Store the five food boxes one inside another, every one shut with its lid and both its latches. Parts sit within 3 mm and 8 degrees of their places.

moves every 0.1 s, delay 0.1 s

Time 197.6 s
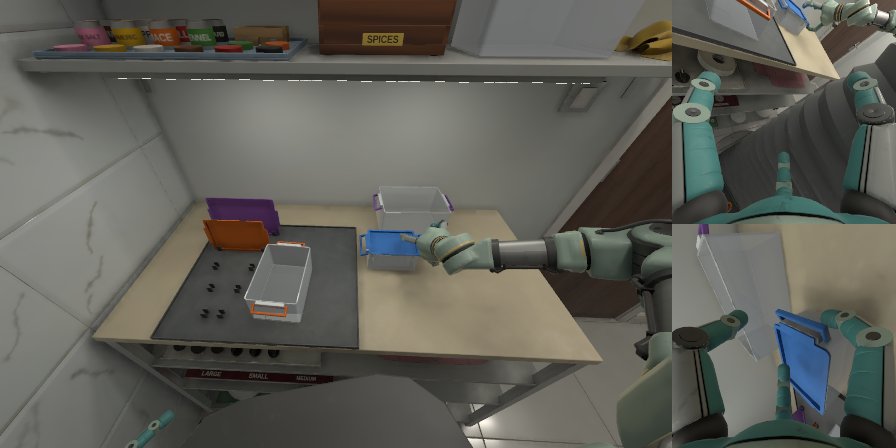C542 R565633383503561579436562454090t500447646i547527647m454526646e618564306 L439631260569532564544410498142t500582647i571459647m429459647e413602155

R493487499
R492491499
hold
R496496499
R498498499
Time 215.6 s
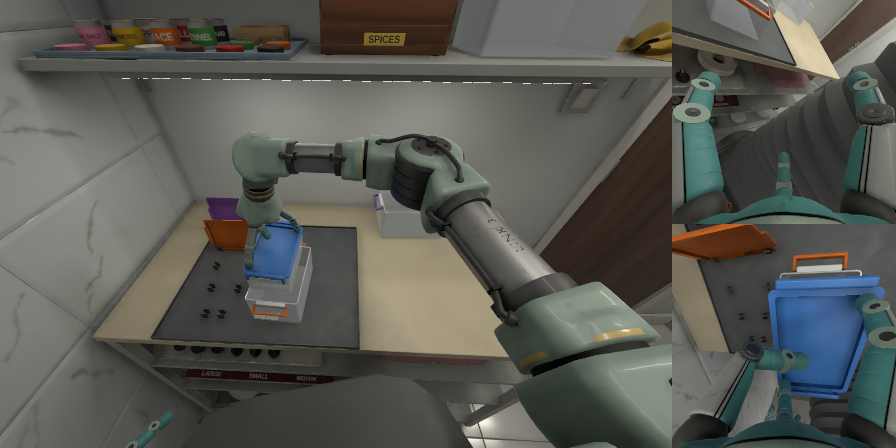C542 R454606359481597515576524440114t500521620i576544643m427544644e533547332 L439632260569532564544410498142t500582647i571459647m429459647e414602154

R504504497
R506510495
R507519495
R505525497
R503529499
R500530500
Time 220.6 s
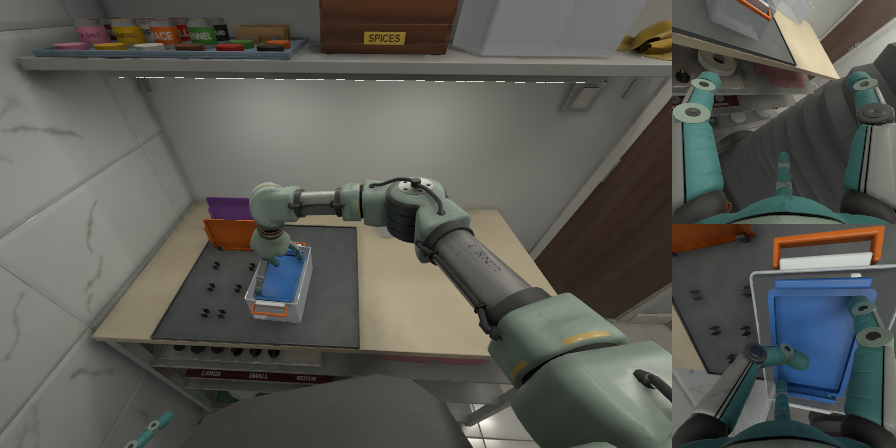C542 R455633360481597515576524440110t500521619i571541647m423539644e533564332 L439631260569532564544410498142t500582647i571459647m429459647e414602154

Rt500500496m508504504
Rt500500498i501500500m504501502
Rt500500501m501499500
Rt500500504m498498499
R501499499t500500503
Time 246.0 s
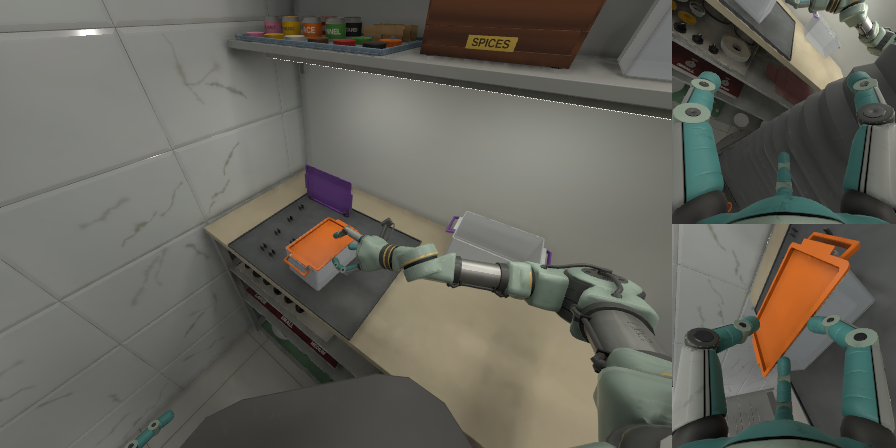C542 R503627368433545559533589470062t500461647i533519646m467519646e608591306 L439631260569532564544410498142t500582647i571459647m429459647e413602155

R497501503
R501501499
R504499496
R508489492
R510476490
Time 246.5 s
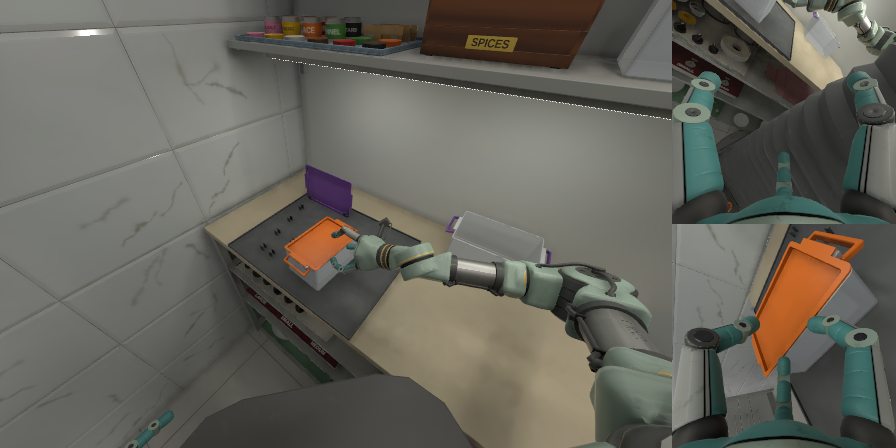C542 R503627369433545559533589470062t500461647i533519646m467519646e606592307 L439631260569532564544410498142t500582647i571459647m429459647e413602155

R510467490e513484497
R507466492e510483500
R504476495
hold
hold
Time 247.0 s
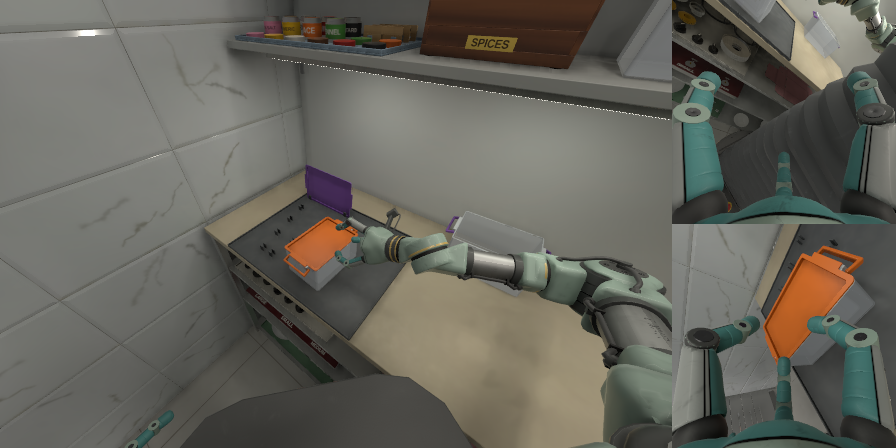C542 R506617366433545559533589470062t500461647i533519646m467519646e610586306 L439631260569532564544410498142t500582647i571459647m429459647e413602155

R500497499
hold
hold
R502498505497502501500t500492500i508505500m492505500
R504497512494504503500t500486500i513507500m488507500
R507496523488507505500t500488500m489506500
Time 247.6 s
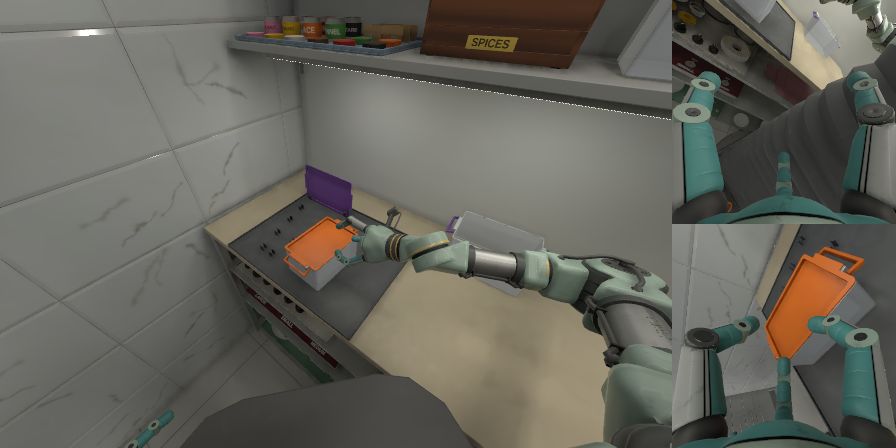C542 R506616366433545559533589470065t500459647i535520646m465520646e611586306 L439631260569532564544410498142t500582647i571459647m429459647e413602155

R509495531484510507500
R511494536481512508500
R511494538480513509500
R512495538480513509500
R511498537480513509500
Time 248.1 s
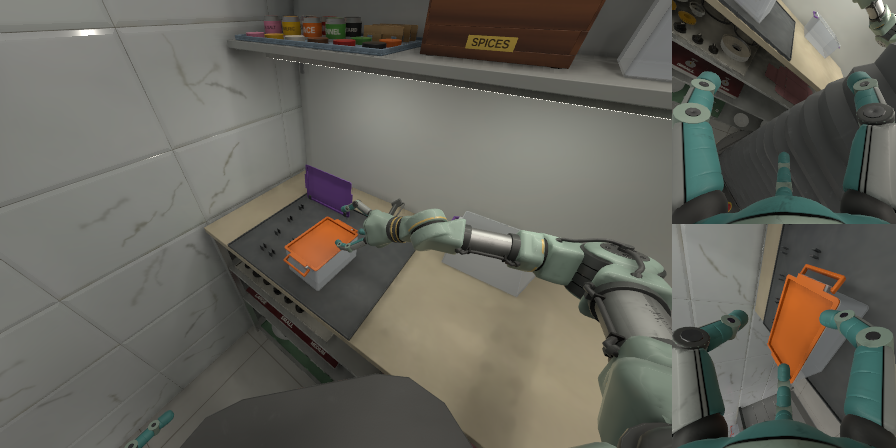C542 R509615378436551558520583448090t500447647i546526646m454526646e608580311 L439631260569532564544410498142t500582647i571459647m429459647e413602155

R511503535480513508500
R510510533481513508500
R507521528483512507500
R504531522487510505500
R498537514491507503500
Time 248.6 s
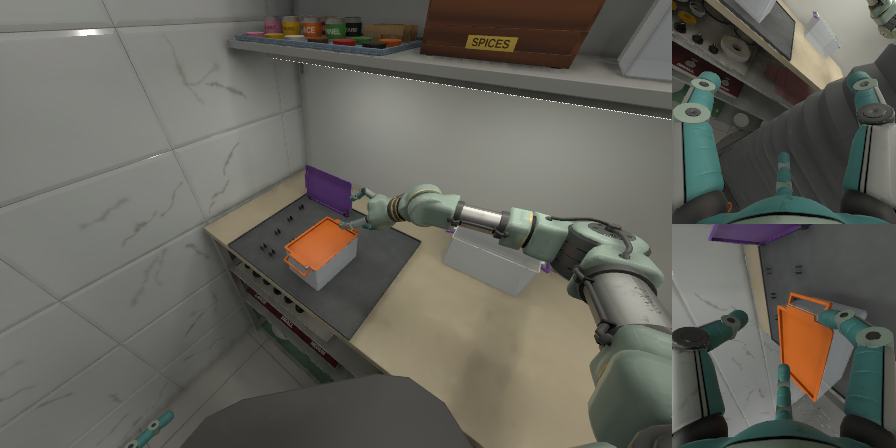C542 R513618392440559554500567426090t500447647i546526646m454526646e603575316 L439631260569532564544410498142t500582647i571459647m429459647e414602154

R493535508
R488525505
R484513505
R486504505
R489498504
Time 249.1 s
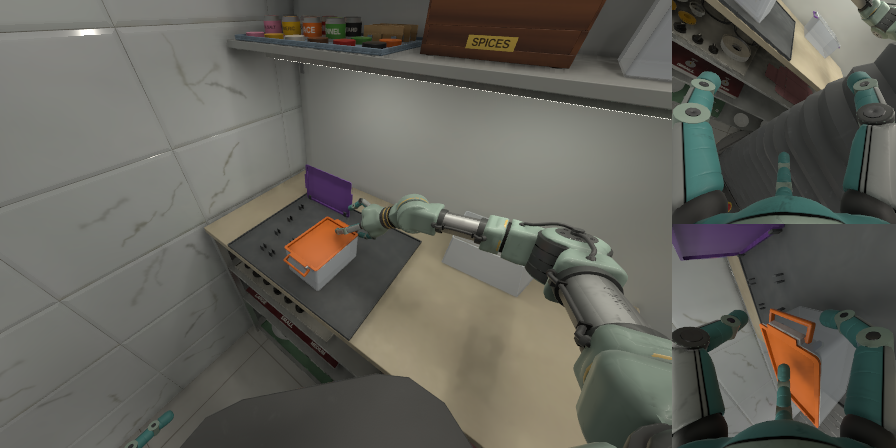C542 R511630396441562552494561421090t500447647i546526646m454526646e596580319 L439631260569532564544410498142t500582647i571459647m429459647e414602154

R495496502
R498493501
R500490500
R501486500i499500500
R501483500
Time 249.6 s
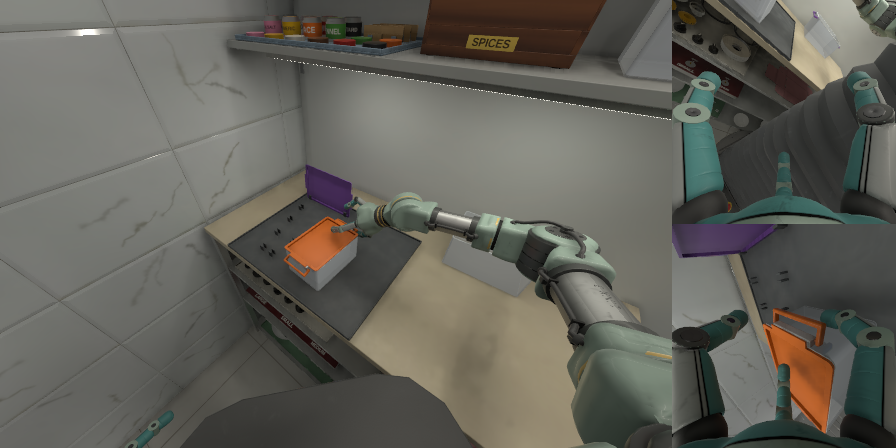C542 R508629398441562552494561421090t500447647i547526646m454526646e594580320 L439631260569532564544410498142t500582647i571459647m429459647e414602154

R501482499
R499481497
R497482495
R496486494
R496490493
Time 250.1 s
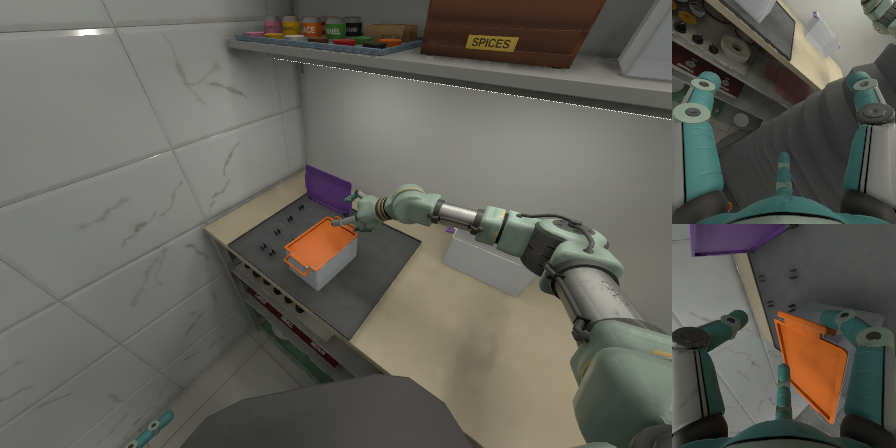C542 R508623398441561553494561421090t500447647i546527646m454526646e595577321 L439631260569532564544410498142t500582647i571459647m429459647e414602154

R496494494
hold
hold
R499497498
R502494501
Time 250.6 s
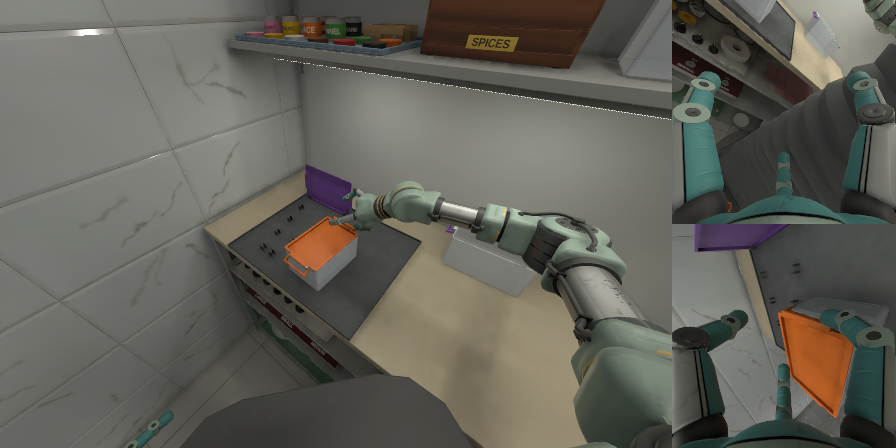C542 R507621396441562553494561421090t500447647i547526646m454526646e595576321 L439631260569532564544410498142t500582647i571459647m429459647e414602154

R504490503501499500500
R502485499504496497500
R497483492507493494500
R490484482511489490500
R484486475513487488500
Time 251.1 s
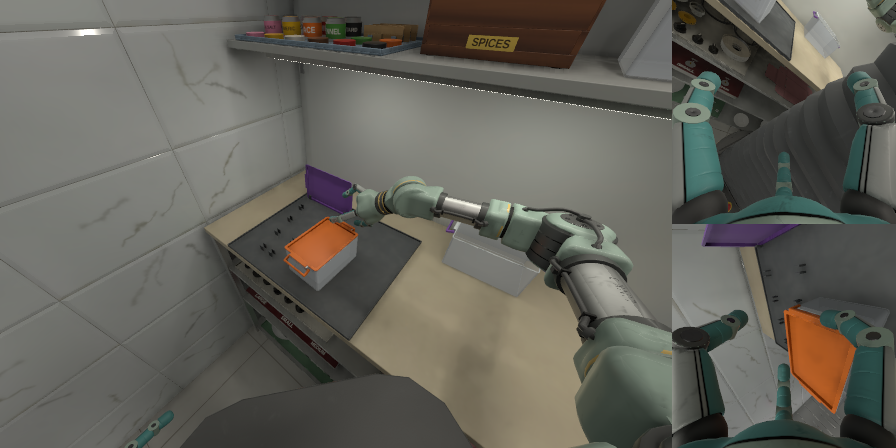C542 R507617396441561552500565424090t500447647i546526646m454526646e596574321 L439631260569532564544410498142t500582647i571459647m429459647e414602154

R481488471515485487500
R481490471514485488500
R486493479510489491500
hold
R497497495
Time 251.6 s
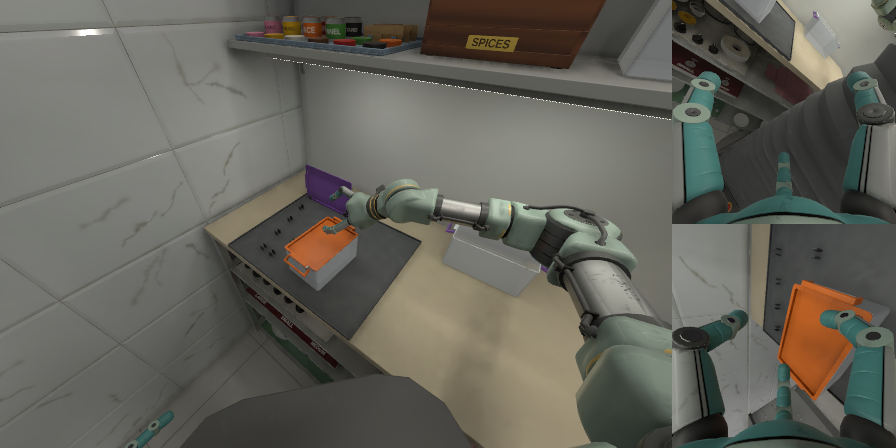C542 R500613386441561553523575438090t500447647i546526646m454526646e596572321 L439631260569532564544410498142t500582647i571459647m429459647e414602154

hold
hold
hold
R494497490505495496500
R488496481510490492500
R483496473514486488500
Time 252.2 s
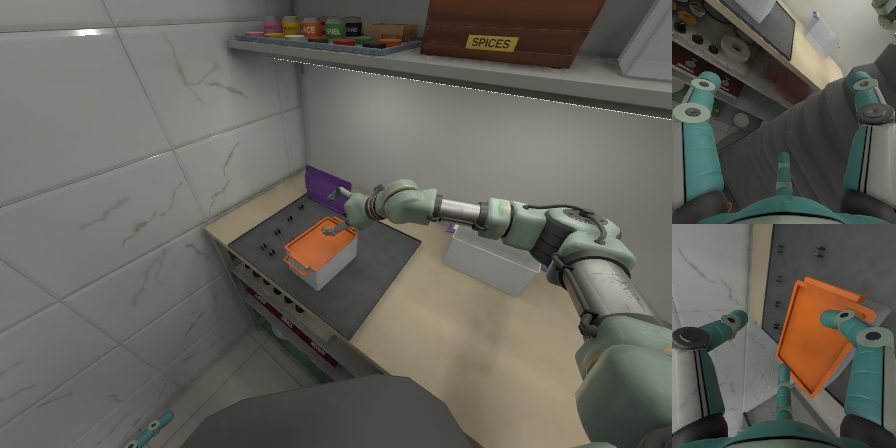C542 R499613385441561553527576441090t500447647i546526646m454526646e596572321 L439631260569532564544410498142t500582647i571459647m429459647e414602154

R481497470515485487500
R480499470515484486500
R480500470515484486500
R480502470515484487500
R480505469515484487500
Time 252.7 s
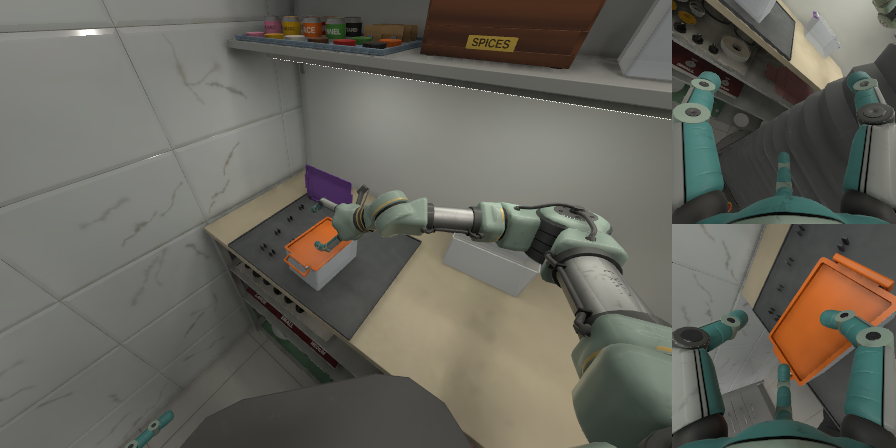C542 R491613374441562553551579465090t500447647i546526646m454526646e594571323 L439631260569532564544410498142t500582647i571459647m429459647e414602154

R480507469515484487500
R480509469515484486500
R480509470515484486500
R481511471515484487500
R481515472515485487500
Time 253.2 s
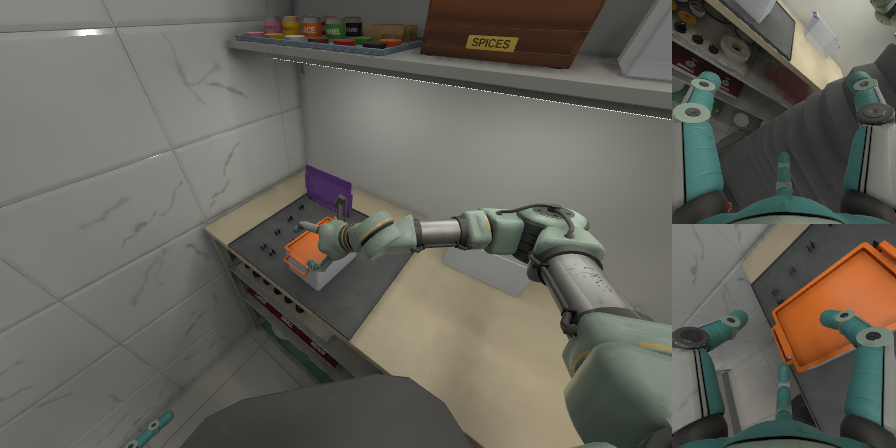C542 R483616362441562552570571495090t500447647i546526646m454526646e588573325 L439631260569532564544410498142t500582647i571459647m429459647e414602154

R483523475513486489500
R488532483510490492500
R493537494e490528495
R494531505e491523496
R493520513e490513499
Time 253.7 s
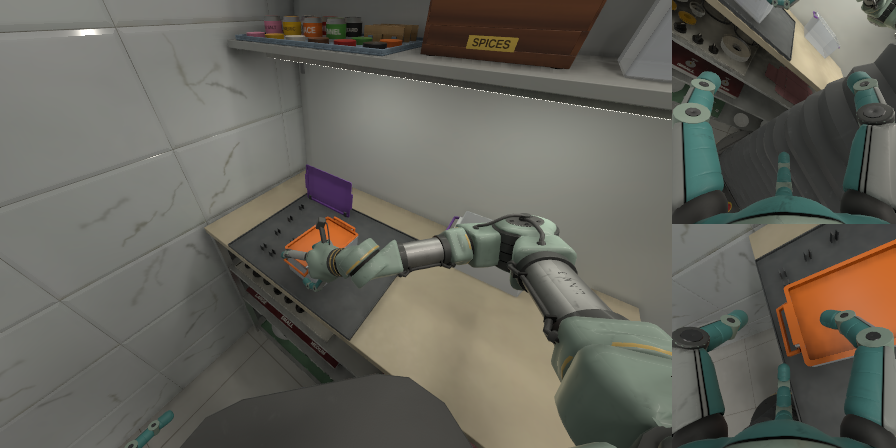C542 R478627355441561553577561515090t500447647i546526646m454526646e582579326 L439631260569532564544410498142t500582647i571459647m429459647e414602155

R492508514500500500500e489503503
R493502512e491499503
R496498508
R498496503
R499492500
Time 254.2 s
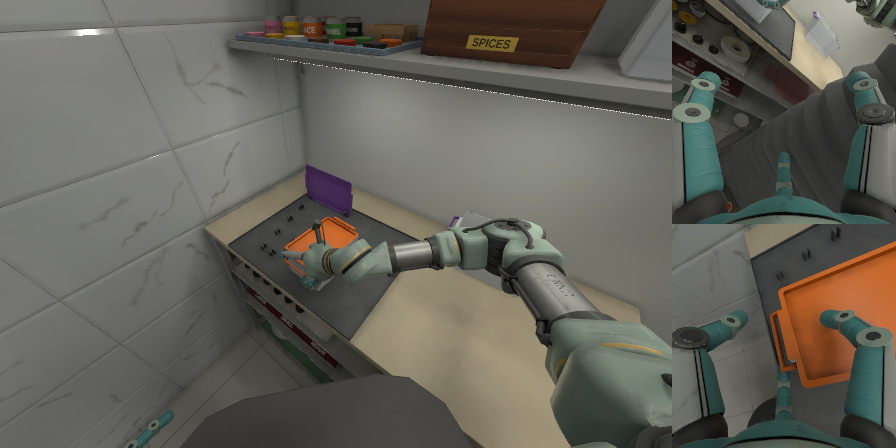C542 R475631360441561553578561515090t500447647i546526646m454526646e579582326 L439631260569532564544410498142t500582647i571459647m429459647e414602154

R500489498
R499485498
R499483498
R500481499
R502481500
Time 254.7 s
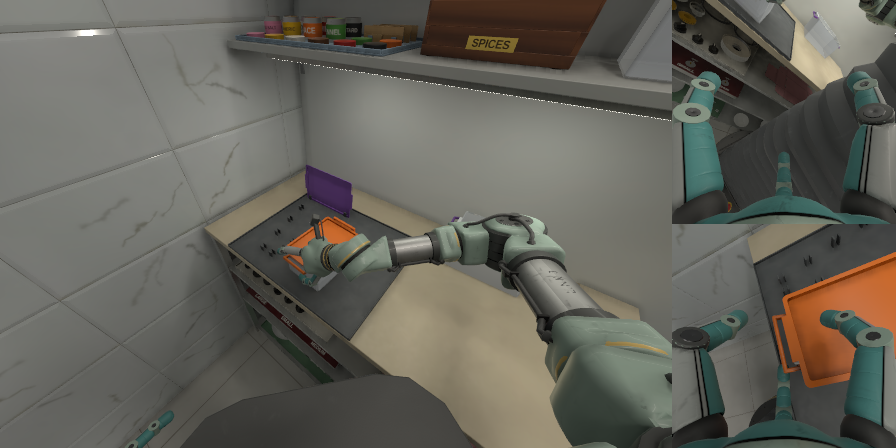C542 R474627360441561553577561515090t500447647i546526646m453526646e578579327 L439632260569532564544410498142t500582647i571459647m429459647e414602154

R505483503
R506487505
R506492505
R505495504
hold
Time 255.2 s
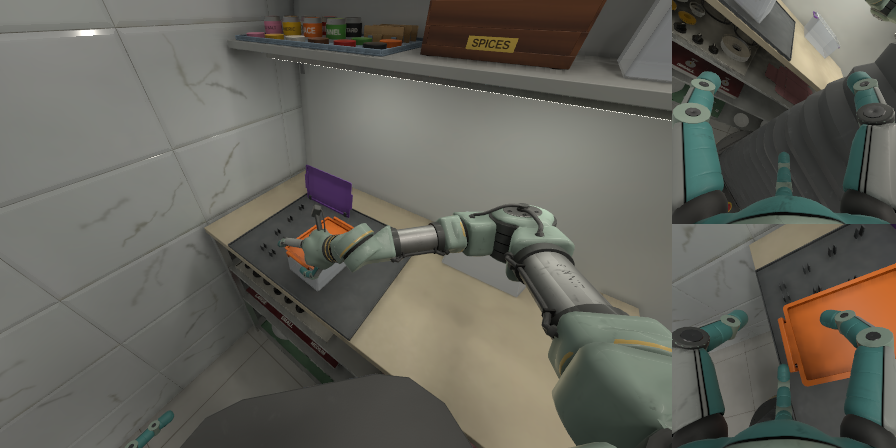C542 R476621361441561553577561516090t500447647i546526646m454526646e580575328 L439632260569532564544410498142t500582647i571459647m429459647e414602155

R502498500
R500497498
R498495496
R496489494
R495485492
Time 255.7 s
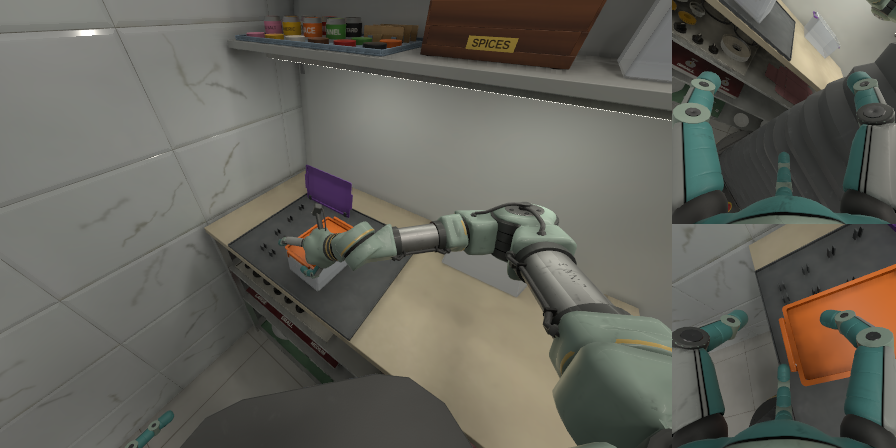C542 R476621361441561553577561515090t500447647i546526646m454526646e580574328 L439632260569532564544410498142t500582647i571459647m429459647e414602154

R496485493
hold
hold
hold
hold
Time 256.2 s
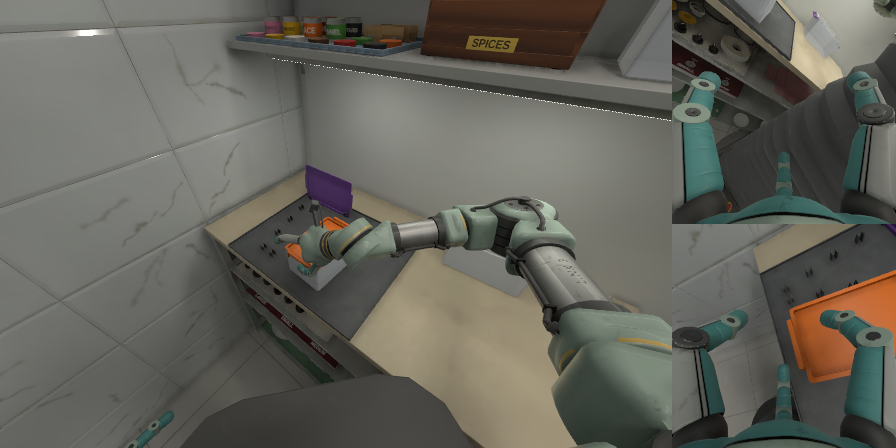C542 R474617360441561553577561515090t500447647i546526646m454526646e579572329 L439632260569532564544410498142t500582647i571459647m429459647e414602154

hold
R500499499e500514497
Re502527493
Re501537490
Re500540488
Re498540487
Re496541485
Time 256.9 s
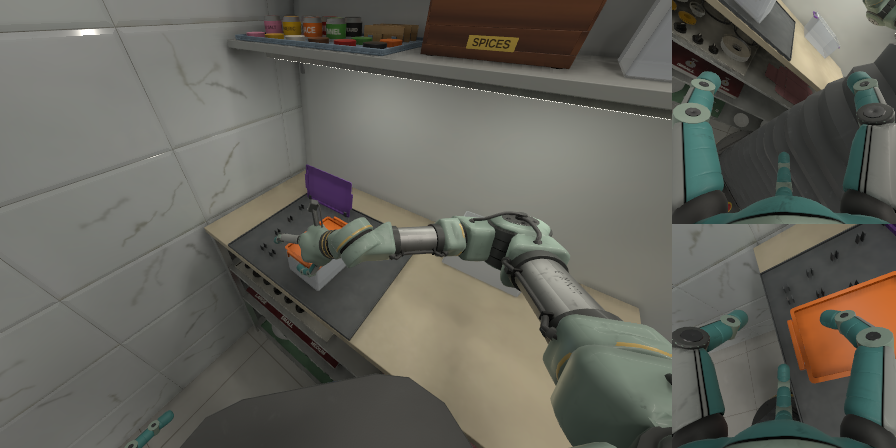C542 R474617360441561552578561515090t500447647i546526646m454526646e579580327 L439631260569532564544410498142t500582647i571459647m429459647e414602154

Re494541484
Re493537485
hold
hold
hold
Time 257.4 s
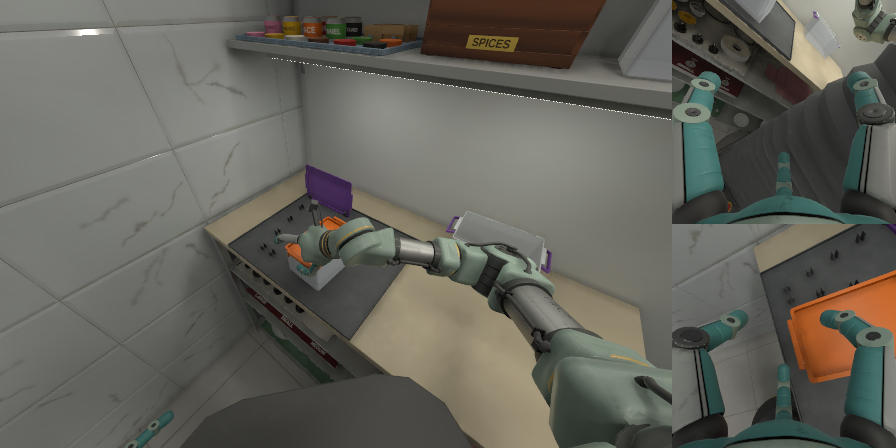C542 R474617360441561552577561515090t500447647i546526646m454526646e577595321 L439631260569532564544410498142t500582647i571459647m429459647e414602154

R501498499
hold
hold
R505491499498502500500
R510484500495505500500
R522481501488512500500
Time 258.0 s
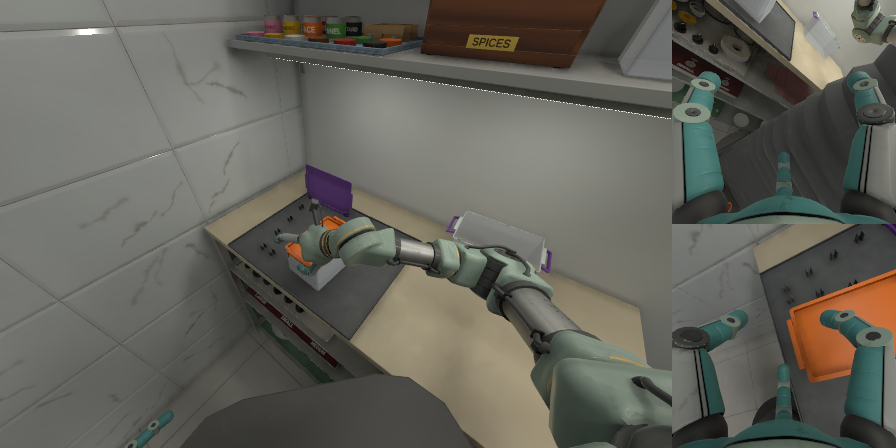C542 R475616360441562552578561514090t500447647i546526646m454526646e577596321 L439631260569532564544410498142t500582647i571459647m429459647e414602154

R534485503481519500500e510479506
R543491504476524500500
R548494505473527501500
R549496505473528501500
R550497505472529500500
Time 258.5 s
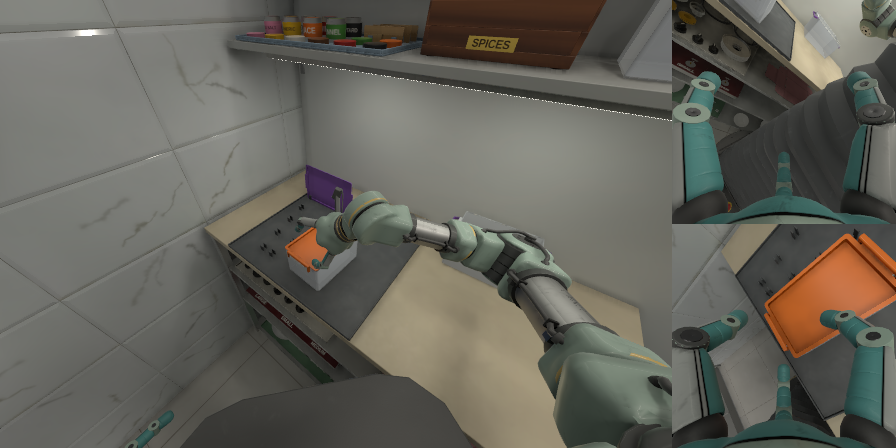C542 R489612361455575548576561476090t500447647i546527646m454526646e581588323 L439632260569532564544410498142t500582647i571459647m429459647e414602155

R551497505473529500500
R552497505473530500500
R553497505474532499500
R554497505475534498500
R555497505477536497500
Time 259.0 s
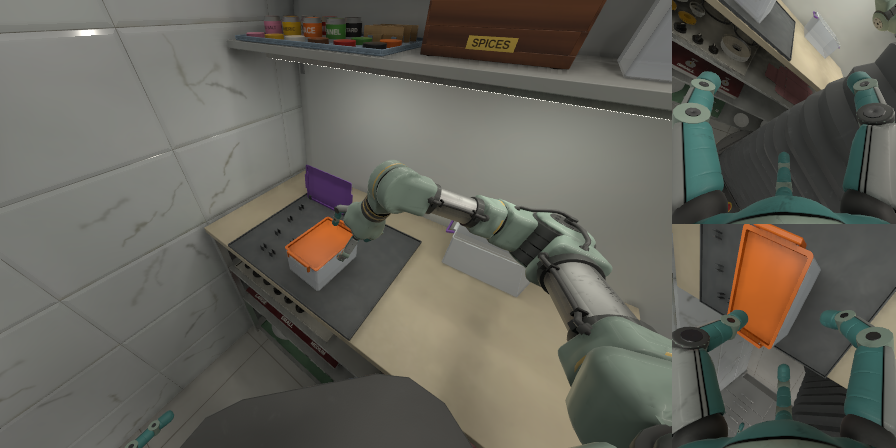C542 R509612363471590532555543429090t500447647i546527646m454526646e591576323 L439632260569532564544410498142t500582647i571459647m429459647e414602154

R556498506479537496500
R556498506481538494500
R556498506482539493500
R558498506484541493500
R560498506485542493500
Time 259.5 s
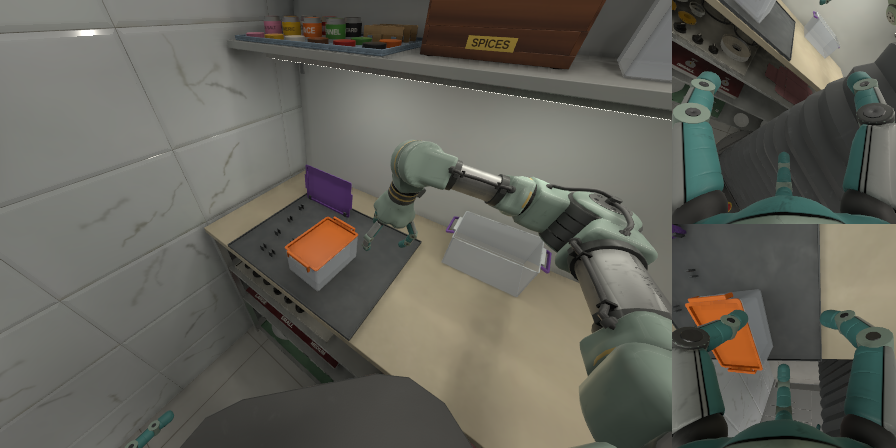C542 R532612365490598516512517402090t500447647i546526646m454526646e598565322 L439631260569532564544410498142t500582647i571459647m429459647e414602154

R563498506486544494500
R567498507488546495500
R569498507491548496500
R571499506494549497500
R571499506497549498500
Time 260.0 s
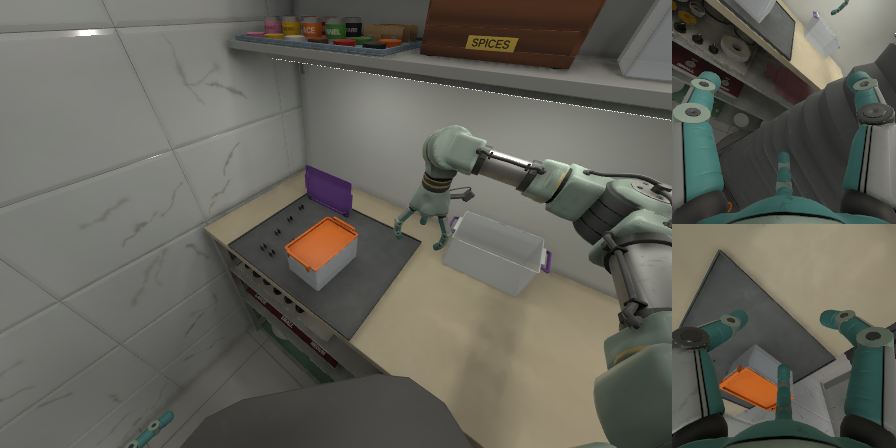C542 R557612368501600500453501412090t500447647i546526646m454526646e605557318 L439631260569532564544410498142t500582647i571459647m429459647e414602154

R572499506499550499500
R572498506501550499500
R572498505501550498500
R571498506502549498500
R571498506501549498500
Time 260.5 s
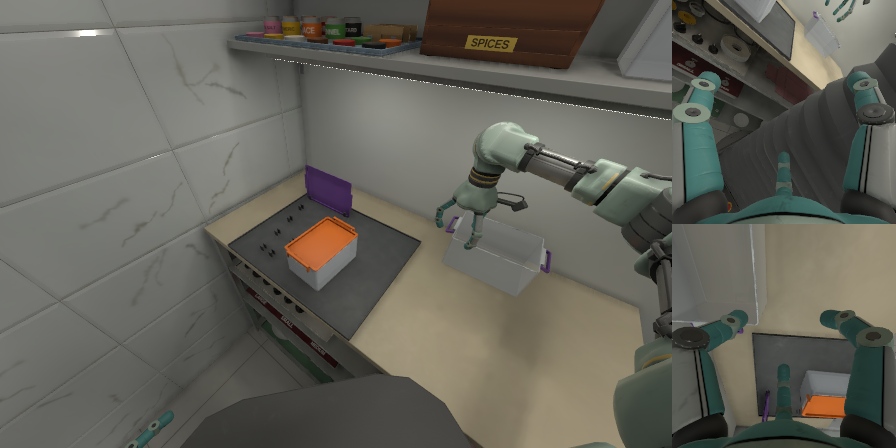C542 R586612371502600498408501462090t500447647i546526646m454526646e615554310 L439631260569532564544410498142t500582647i571459647m429459647e413602154

R571499506502549499500
R571499505502550499500
R570499505502549499500
R568498505501547498500
R557498504501540499500
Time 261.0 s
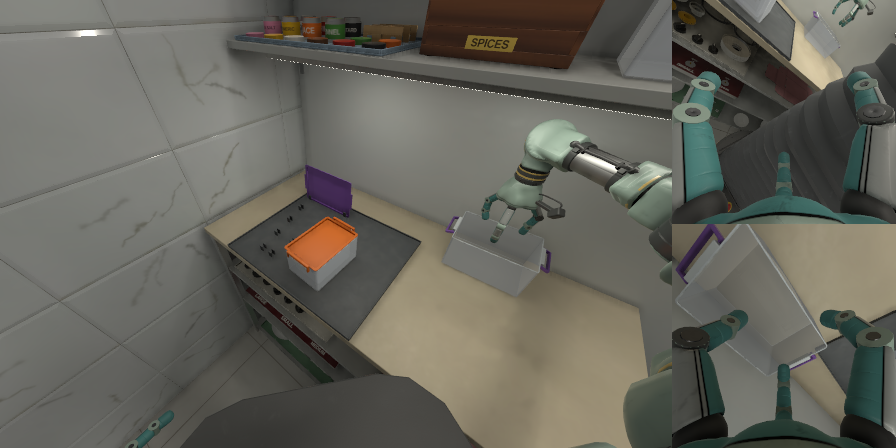C542 R614612373502600498404502528090t500447647i546526646m454526646e620553305 L439631260569533564544410498142t500582647i571459647m429459647e413602155

R544498502501531499500
R526498501501519499500
hold
hold
R500498499500501499500
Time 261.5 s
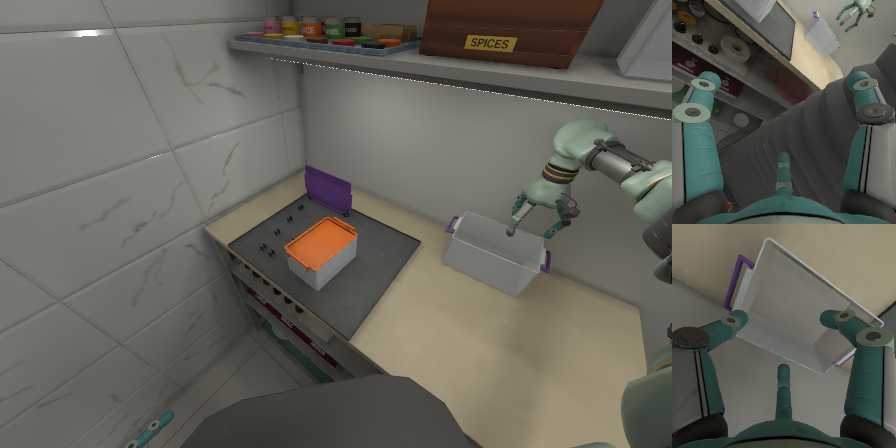C542 R628612375502600498419503559090t500447647i546526646m454526646e618553306 L439631260569533564544410498142t500582647i571459647m429459647e413602154

hold
hold
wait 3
R498497498
hold
hold
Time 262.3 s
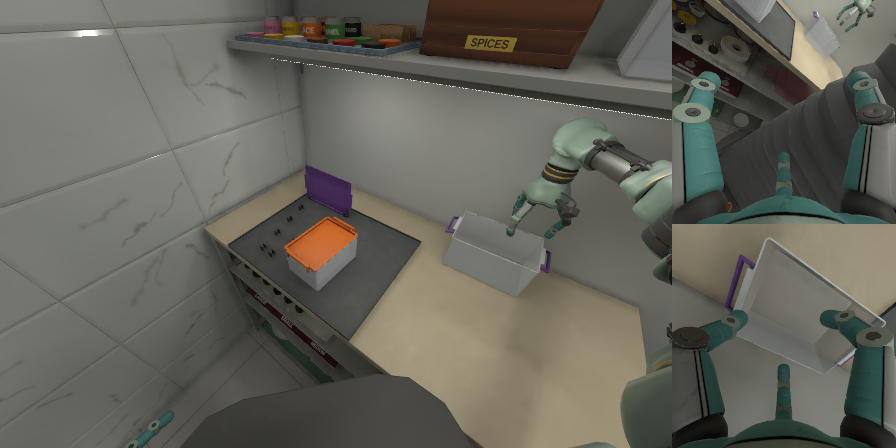C542 R628612375503600498419504559090t500447647i546526646m454526646e618553306 L439631260569533564544410498142t500582647i571459647m429459647e413602154

R499498499
hold
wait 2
Rt500522500i512507500m489507500
Rt500514504
Rt500525498i511506500m489506500
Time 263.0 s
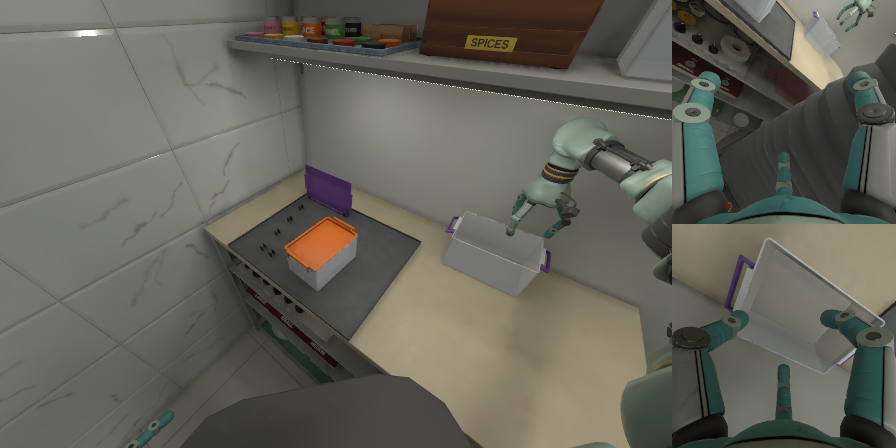C542 R628612375503600498419503559090t500452647i548528647m451528647e618553306 L439631260569533564544410498142t500582647i571459647m429459647e413602154

Rt500530490i508505500m492505500
Rt500531487i506503500m494504500
Rt500525488i504502500
Rt500520489
Rt500518489
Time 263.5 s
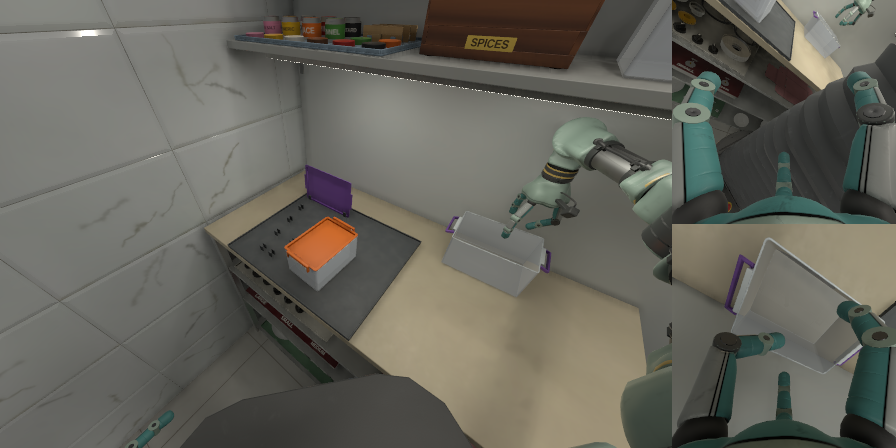C542 R628612375503600498419504559083t500496636i562536647m438536647e618553306 L439631260569533564544410498142t500582647i571459647m429459647e413602154

Rt500517489
Rt500513491
Rt500507495
hold
Rt500501499
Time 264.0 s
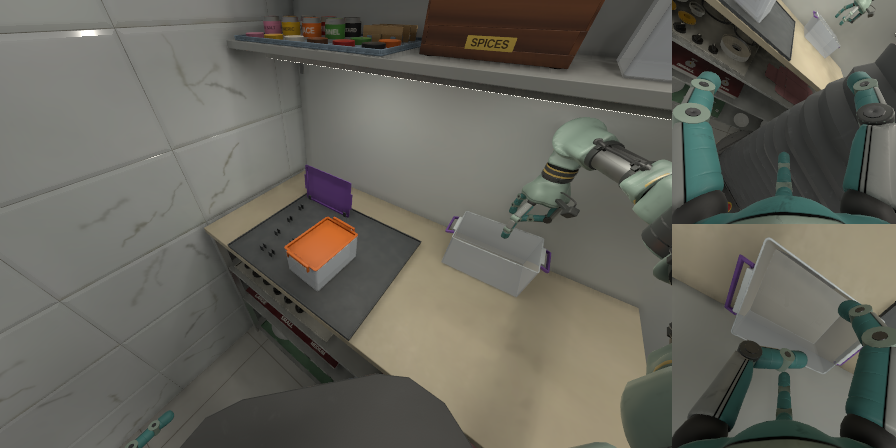C542 R628612375503600498419504559094t500520621i563536647m438536647e618553306 L439631260569533564544410498142t500582647i571459647m429459647e413602154

Rt500500498
R499501498t500501496
R499506498t500500496
R499510498t500500496
R500512499t500500497
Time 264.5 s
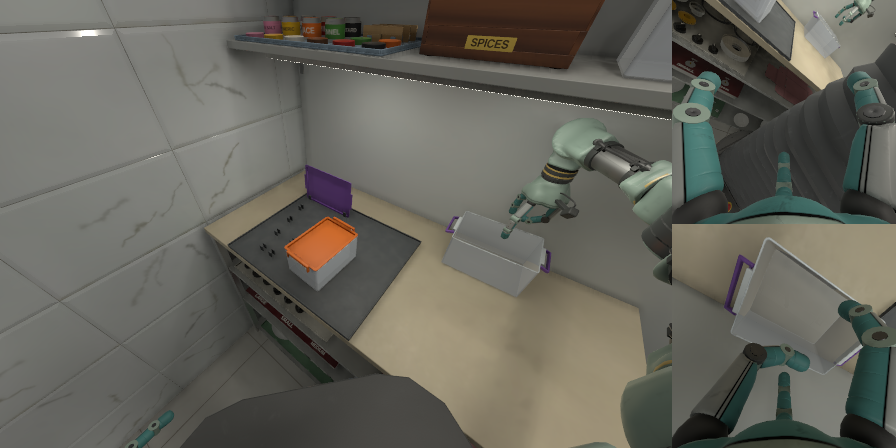C542 R628613375503600498419503559095t500522617i563536647m437536647e618553306 L439631260569533564544410498142t500582647i571459647m429459647e413602154

R500511499t500500498
R499506499501500500500
hold
hold
hold
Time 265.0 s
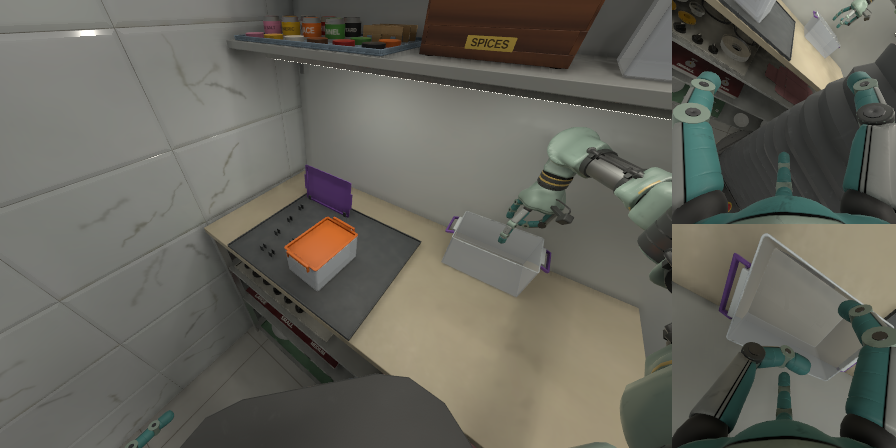C542 R628617375503600498419503559095t500521614i563536647m437536647e619555306 L439631260569533564544410498142t500582647i571459647m429459647e413602154

Rt500500501
R499500499
R499507499t500500502
R499515499
R499521499500501499500
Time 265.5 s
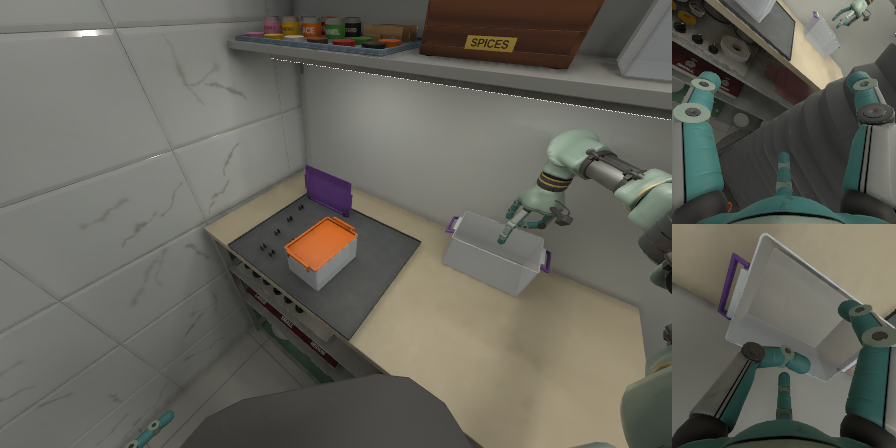C542 R628618375503600498419503559095t500521616i563536647m437536647e619556306 L439631260569533564544410498142t500582647i571459647m429459647e413602155

R499523499t500500498
R499523499t500500497
R499521499500500500500
R499518498
R499514498
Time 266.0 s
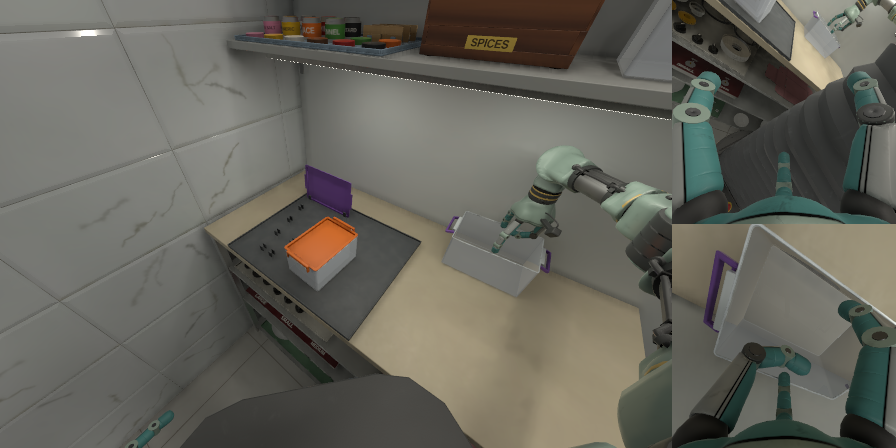C542 R628628375503600498420504560095t500521613i563536647m437536647e618560306 L439631260569533564544410498142t500582647i571459647m429459647e413602154

R499509498
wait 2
Rt500500501
hold
Rt500500502
Ri507504499m492504499
Rt500500502
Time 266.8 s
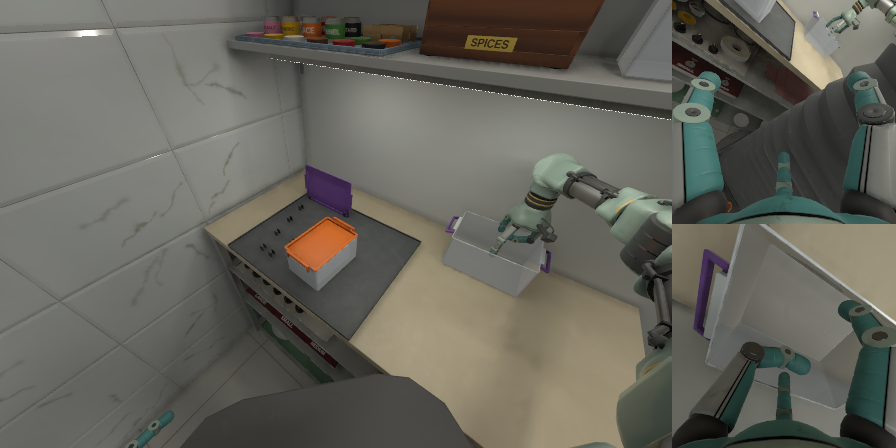C542 R628631375503600498420504560095t500522615i563536647m437536647e617562306 L439631260569533564544410498142t500582647i571459647m429459647e413602154

R500498499t500500501i507504498m493504498
Rt500500498i509505497m491504497
Rt500500497i511505496m489505496
Ri514505494m486504494
Ri518505492m482504492
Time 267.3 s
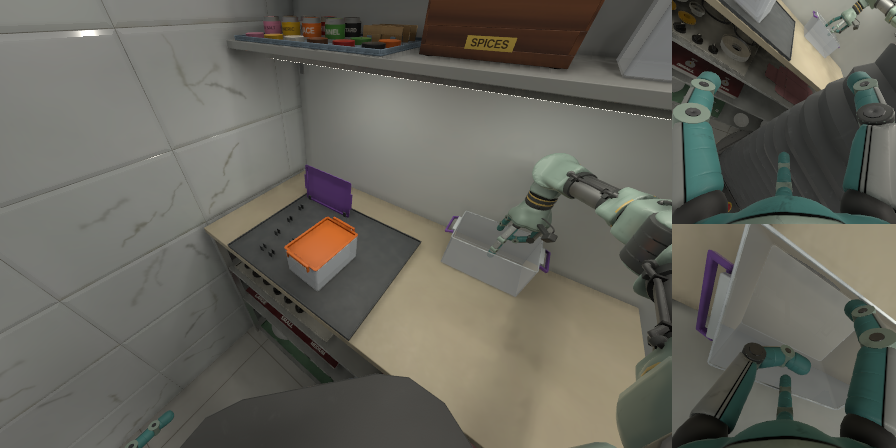C542 R628631375503600498420504560103t500521614i567541647m433541647e617562307 L439631260569533564544410498142t500582647i571459647m429459647e413602155

Ri522504489m478504489
Ri524503488m476503488
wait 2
R499495498
R499492498
R499488499
R499486499
R499485499
